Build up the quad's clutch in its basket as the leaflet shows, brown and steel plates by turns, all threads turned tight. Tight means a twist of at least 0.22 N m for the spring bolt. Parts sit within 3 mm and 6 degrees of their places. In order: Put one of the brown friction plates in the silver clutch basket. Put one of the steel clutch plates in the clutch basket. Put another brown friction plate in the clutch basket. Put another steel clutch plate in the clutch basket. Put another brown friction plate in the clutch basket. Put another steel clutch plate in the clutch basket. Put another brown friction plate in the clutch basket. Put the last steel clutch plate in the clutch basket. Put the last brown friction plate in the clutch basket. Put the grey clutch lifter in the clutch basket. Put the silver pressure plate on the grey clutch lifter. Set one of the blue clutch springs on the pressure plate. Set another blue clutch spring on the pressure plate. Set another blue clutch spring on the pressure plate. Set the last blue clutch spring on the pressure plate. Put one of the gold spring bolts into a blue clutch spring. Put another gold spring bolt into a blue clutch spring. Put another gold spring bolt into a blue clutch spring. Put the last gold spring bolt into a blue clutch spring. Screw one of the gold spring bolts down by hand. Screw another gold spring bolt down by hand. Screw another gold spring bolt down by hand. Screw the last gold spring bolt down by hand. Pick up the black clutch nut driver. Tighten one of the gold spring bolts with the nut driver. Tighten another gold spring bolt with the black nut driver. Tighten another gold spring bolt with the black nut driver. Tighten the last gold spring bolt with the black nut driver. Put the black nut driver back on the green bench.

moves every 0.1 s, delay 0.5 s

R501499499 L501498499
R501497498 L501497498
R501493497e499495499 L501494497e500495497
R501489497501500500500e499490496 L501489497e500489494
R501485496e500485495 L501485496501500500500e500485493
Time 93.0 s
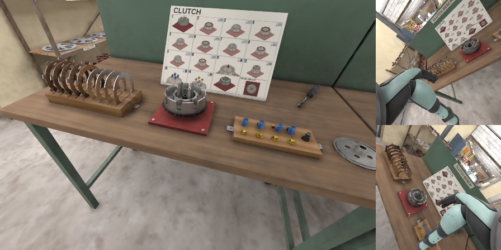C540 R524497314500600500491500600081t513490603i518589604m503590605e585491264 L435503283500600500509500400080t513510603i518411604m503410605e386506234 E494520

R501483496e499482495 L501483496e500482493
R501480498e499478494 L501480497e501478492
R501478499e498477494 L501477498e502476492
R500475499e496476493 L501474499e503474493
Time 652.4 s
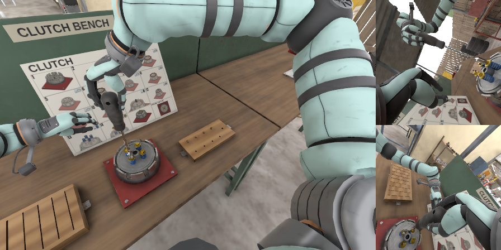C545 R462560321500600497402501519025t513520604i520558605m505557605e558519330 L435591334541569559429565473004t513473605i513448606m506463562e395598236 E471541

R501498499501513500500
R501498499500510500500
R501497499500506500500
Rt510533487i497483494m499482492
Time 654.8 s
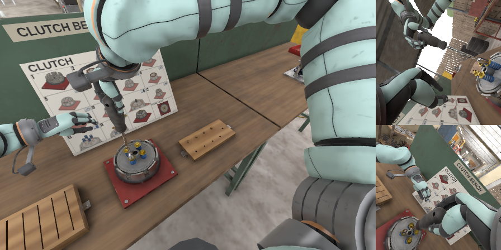C546 R463560321498600497428501569024t509520604i519557605m504557605e553507324 L435591334541569559429565472004t513473605i513448606m506463562e395598235 E471541

Rt515534485
hold
hold
R501498499500504500500
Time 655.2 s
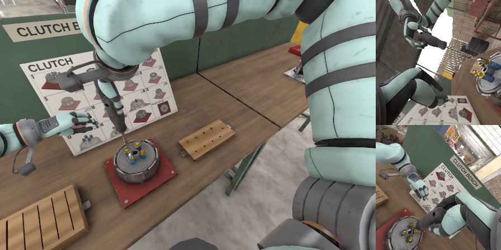C546 R463560321498600497435501576025t509520604i519557605m504557605e552505323 L435591334541569559429565472004t513473605i513448606m506463562e395598235 E471541

R501498499500506500500
R501497499500508500500
R501498499500510500500t516534485i498481493
R501498499500509500500
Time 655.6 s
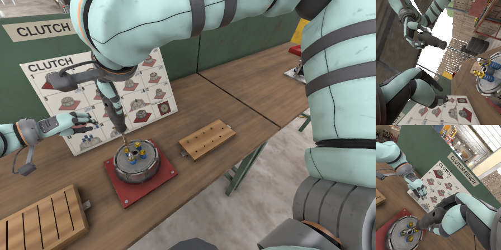C546 R463560321498600497439501579025t509520604i519557605m504557605e551504322 L435591334541569559429565472004t513473605i513448606m506463562e395598235 E471541

R501497499501508500500
Rt518534485i496480492m500484493
hold
hold
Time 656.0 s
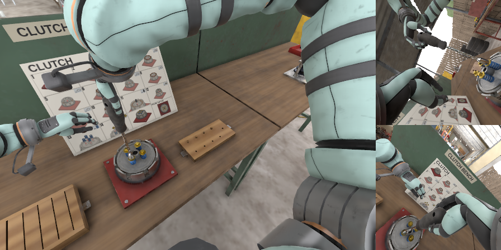C546 R463560321497600497445501584025t508520604i519557605m504557605e549503321 L435591334541569559429565472004t513473605i513448606m506463562e395598235 E471541

R501498499500504500500
R501498499500507500500
R501497499500509500500t519535484i495479492
R501498499500510500500
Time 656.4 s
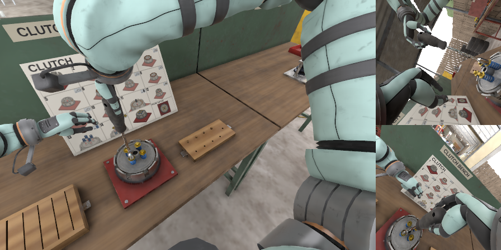C546 R463560321497600498451500587024t508520604i522557605m504556605e547501319 L435591334541569559429565472004t513473605i513448606m506463562e395598235 E471541

R501498499500509500500
R501498499500507500500
R501498499500505500500
hold
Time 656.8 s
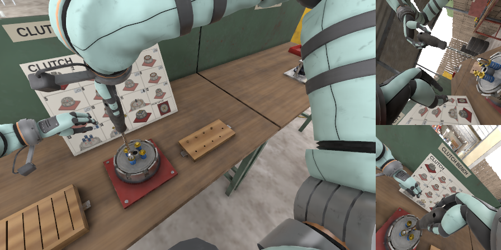C546 R463560321497600498456500590024t512520604i522556605m504556605e546500318 L435591334541569559429565472004t513473605i513448606m506463562e395598235 E471541

hold
Rt509518495i497490497m501491497
Rt499500500i500499500m500499500
Rt500499500i500501500m500501500
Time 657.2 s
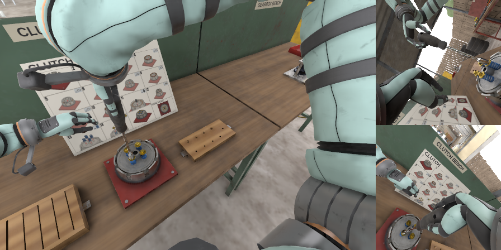C546 R463560321497600499465500594024t512520604i521556605m504557605e544498316 L435591334541569559430565472004t513473605i513448606m506463562e395598235 E471541

Rt501499500i500502500m500501500
Rt502499500i500503500m500502500
Rt502498500i500503500m500503500
Rt502493499i499509499m500509499
Rt501493500i499510500
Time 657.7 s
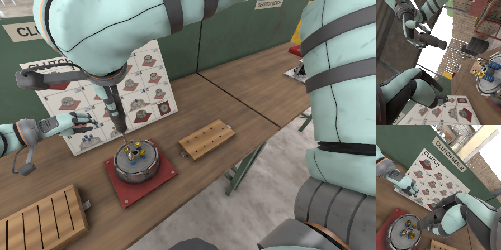C546 R463560321497600499466500594027t510518605i521556605m504558606e543497316 L435591334541569559430565472004t513473605i513448606m506463562e395598235 E471541

Rt501495500i499506500m501506500
Rt500499500m501502500
R501499499500498500500
R501499499500493500500
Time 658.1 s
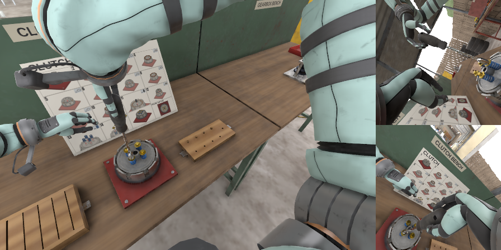C546 R463560321497600499467500594032t512516605i522560605m504561606e543497316 L435591334541569559429565472004t513473605i513448606m506463562e395598235 E471541

R501499499501488500500
R501499499501485499500
R501499499501483499500
R500499498501483499500
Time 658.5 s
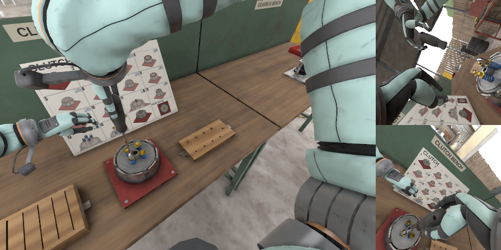C546 R463560321497600499467500594045t513510604i521568605m505568605e543497316 L435591334541569559429565472004t513473605i513448606m506463562e395598235 E471541

R500499498501484499500
R501499499500487500500
R501499499500491500500t500505500i499495500m500495500
hold
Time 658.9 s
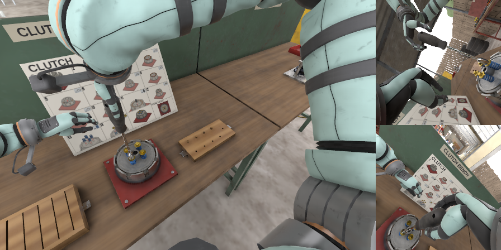C546 R463560321499600499449500586044t513511604i521568605m505568605e546500319 L435591334541569559429565472004t513473605i513448606m506463562e395598235 E471541

Rt500505500i500495500m500495500
Rt500504500i500495500m500495500
Rt500504500i500495500m500495500
Rt500504500i500495500m500495500
